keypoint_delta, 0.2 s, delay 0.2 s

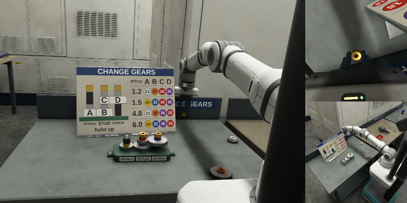R 174 384 1167, 0 100 -1, -99 0 11, 26. Base. Camera 1306, 2 28 96, 100 -6 0

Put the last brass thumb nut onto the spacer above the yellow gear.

R529445458488499495510499508 B500500500
